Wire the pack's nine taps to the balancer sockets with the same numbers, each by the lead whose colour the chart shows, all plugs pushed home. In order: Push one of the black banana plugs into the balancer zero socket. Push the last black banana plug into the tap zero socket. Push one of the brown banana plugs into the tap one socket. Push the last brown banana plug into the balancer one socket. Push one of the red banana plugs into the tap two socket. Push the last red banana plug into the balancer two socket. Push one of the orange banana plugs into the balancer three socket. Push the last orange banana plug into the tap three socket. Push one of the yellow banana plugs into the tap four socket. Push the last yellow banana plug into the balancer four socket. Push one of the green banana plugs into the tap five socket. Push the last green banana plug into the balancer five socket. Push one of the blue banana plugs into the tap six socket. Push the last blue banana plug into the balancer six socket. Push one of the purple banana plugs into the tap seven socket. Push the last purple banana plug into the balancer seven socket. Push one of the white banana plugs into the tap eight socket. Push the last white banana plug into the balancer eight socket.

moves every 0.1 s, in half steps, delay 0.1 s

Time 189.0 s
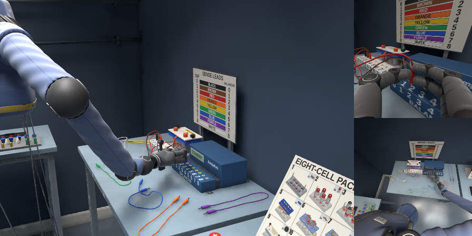C515 R503646648554508584584499446002t500485659i515507661m485511661e421554516

R515498512
hold
R496496501
hold
hold
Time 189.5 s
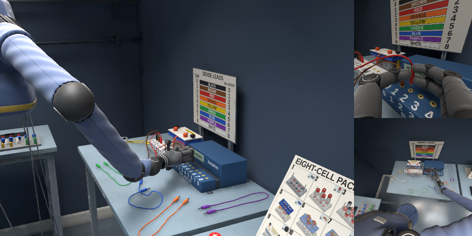C515 R510646651555506583583500445002t500485659i515507661m485511661e423557519

hold
R497498503
hold
hold
hold
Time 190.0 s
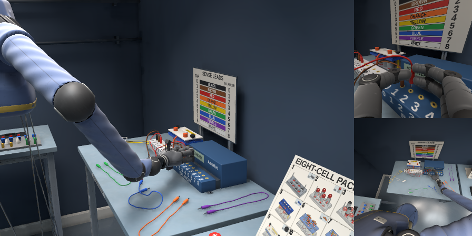C515 R510646651555506583583500445002t500485659i515507661m485511661e423557519

R496502499
R493508498
R496510501
R500510506
R501508510
R501506508
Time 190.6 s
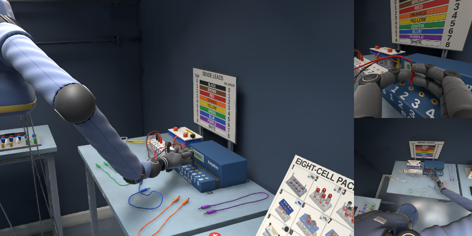C515 R510649651555506583583500445002t500485659i515507661m485511661e423559521

R502502506
R500502506
R501504508
R501506508
R501506504
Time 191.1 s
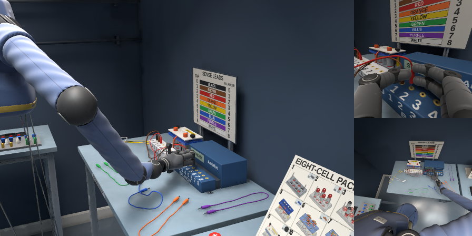C515 R511650653555506583583500445002t500485659i515507661m485511661e424561522

R499504503
hold
R497500503
hold
hold
